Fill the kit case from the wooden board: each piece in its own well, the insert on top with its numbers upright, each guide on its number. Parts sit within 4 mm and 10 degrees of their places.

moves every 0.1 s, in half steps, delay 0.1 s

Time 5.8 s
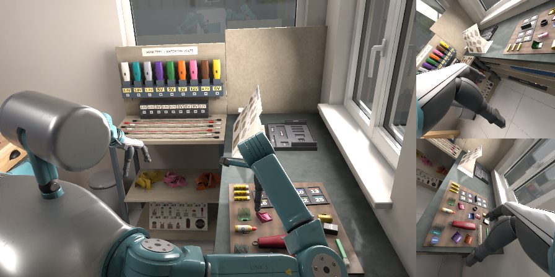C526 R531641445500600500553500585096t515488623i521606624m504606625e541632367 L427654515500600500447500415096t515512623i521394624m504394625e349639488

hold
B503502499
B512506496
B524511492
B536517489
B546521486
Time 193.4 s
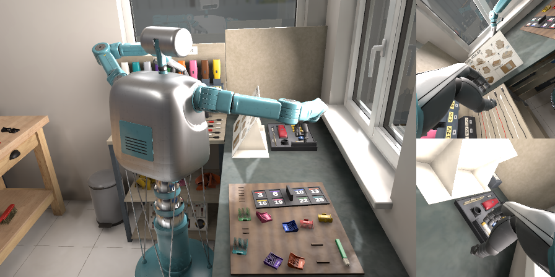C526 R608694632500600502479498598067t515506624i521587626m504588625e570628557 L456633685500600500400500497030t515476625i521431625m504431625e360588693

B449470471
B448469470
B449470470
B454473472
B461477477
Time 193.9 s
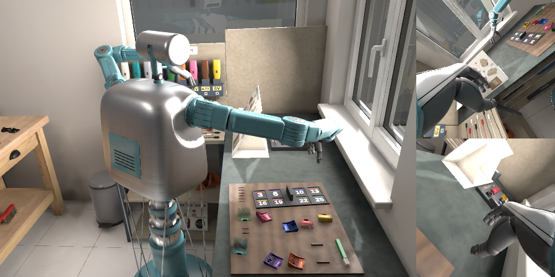C526 R609693580500600502490498599067t515506624i521587626m504588625e563628511 L464632650500600500400500508030t515475625i521431625m504431625e370588669

B471483483
B483490490
B493495495
B494493494
B485485488
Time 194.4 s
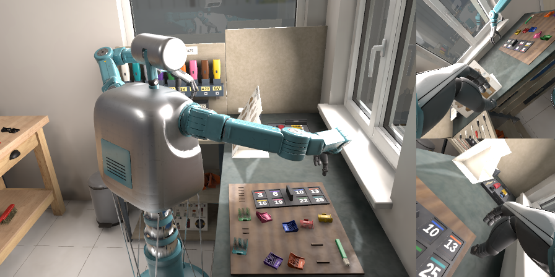C526 R609693563500600502494498600067t515506624i521587626m504588625e560628494 L467633639500600500401500512030t515476625i521431625m504431625e373588660

B474475480
B464466473
B459461468
B456459466
B457460467
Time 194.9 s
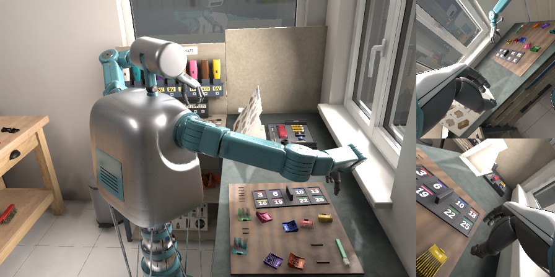C526 R610694518501600502504498600067t515506624i521587626m504588625e554628455 L476633609500600500403500522030t515475625i521431625m504431625e385588640

B460462470
B466468474
B474476480
B484485487
hold
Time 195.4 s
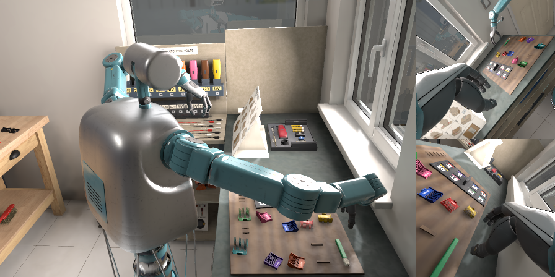C526 R607693480501600502513498599067t515506624i521587626m504588625e547628425 L481632582500600500405500531030t515475625i521431625m504431625e393588623

hold
B500500500
Rt500498500i500503499m500501500
Rt500487499i500515496m500509499
Rt499474495i500530490m500520496
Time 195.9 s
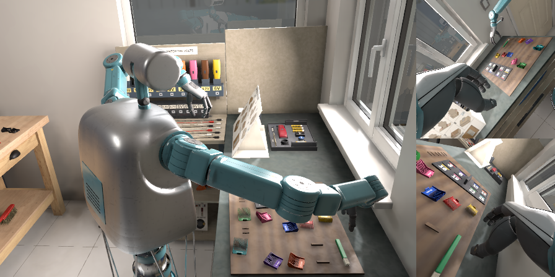C526 R607693479501600502513498599069t515505624i521589625m504588625e546628422 L482632581500600500405500531030t515476625i521431625m504431625e394588621

Rt499467488i500532487m500530490
Rt501473486i500526485m500529487
Rt500483488i500515490
Rt501492493m500513492
Rt500496495
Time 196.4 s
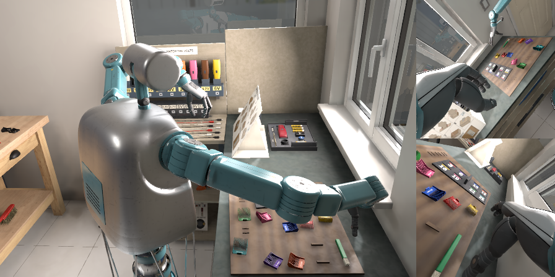C526 R607693479501600502513498599096t514466610i521628608m504625612e546628422 L482632581500600500405500531030t515476625i521431625m504431625e394588621

Rt501499498i500499500m500502499
R503506490500494500500t500508506i500493506m500493507
R507514478500488500500t500512510i500488510m500488510
R502522463500484500500t500511509i500489509m500489509
R490526448500484500500t500507505i500494504m500494504
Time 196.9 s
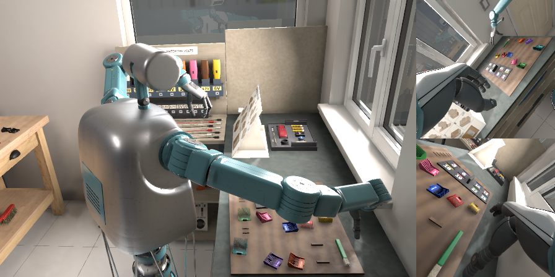C526 R607696475501600502506498600096t515474616i521619616m504619618e546630423 L482633581500600500405500531030t515476625i521431625m504431625e394588621

R475534447t500501501m500499500
R462546458501500502500t500497497i500497501m500498500
R465550474501504502500t500497497i500498501
R481544488500504500500t500501500m500499501
R494530496t500503502i500502499m500501500
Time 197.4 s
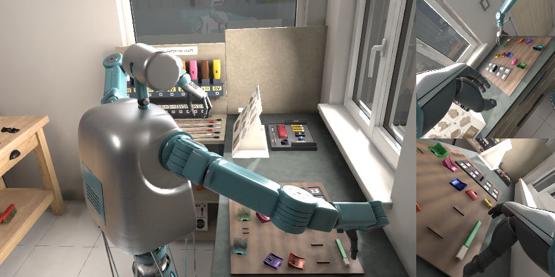C526 R601706466500600502504498600096t515475615i521615618m504616619e542632417 L482632581500600500405500531030t515476625i521431625m504431625e394588621

Rt500504502i500499501m500499501
Rt500500501i500500501m501500500
Rt500501500i500501500m500499500
Ri501500500m500501500
Ri500499500
hold
R501500502t501499500
Rm500499500
